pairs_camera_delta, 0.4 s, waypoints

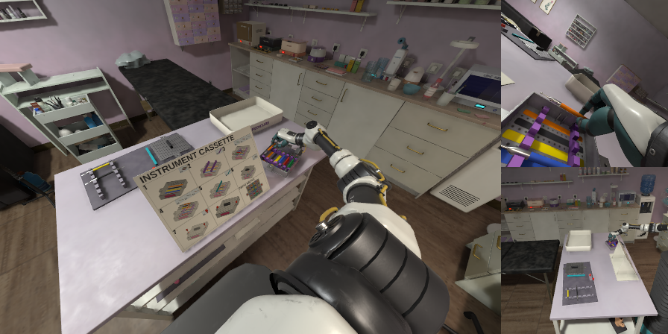R 125 -119 879, -43 34 84, -66 -75 -3, 0, tips 16 36 124, 17 56 126, 7 45 63, -10 43 56, -22 42 51. Base. Head -40 45. Camera 624, 1 -69 -73

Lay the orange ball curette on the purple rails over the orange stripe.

position x=+3 y=+4 z=+2 rotation rx=+0.0 ry=+0.0 rz=-0.3 thumb thumb_x=+1 thumb_y=+8 thumb_z=-2 index index_x=+1 index_y=-9 index_z=-3 middle middle_x=+0 middle_y=+0 middle_z=+0 ring ring_x=+0 ring_y=+0 ring_z=+0 little little_x=+0 little_y=+0 little_z=+0 | base forward=+0 left=+0 turn_left=+0.0
